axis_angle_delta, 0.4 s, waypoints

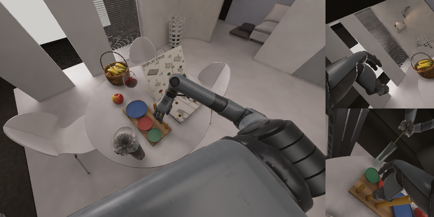R 413 -174 887, -1 6 -100, -41 91 6, 48, tips 17 18 124, 27 89 125, 6 76 124, -15 77 121. L 614 361 1238, 61 -9 -79, -77 19 -61, 60, tips 17 -9 124, 27 -85 125, 6 -85 125, -16 -85 121. Base. Head -24 55. Camera 116 -30 1448, 52 -23 -82, -41 -91 0

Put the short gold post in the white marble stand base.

right position: -0.5 -0.3 -3.3; rotation: -0.06 0.01 1.00 5.1; gripper: 3.4; thumb: 0.1 0.5 0.0; index: -0.1 -1.0 0.0; middle: 0.0 -0.1 0.0; ring: 0.0 0.0 0.0
left position: 0.0 0.0 0.0; gripper: 6.0; thumb: 0.0 0.0 0.0; index: 0.0 0.0 0.0; middle: 0.0 0.0 0.0; ring: 0.0 0.0 0.0
base: 0.0 0.0 0.0
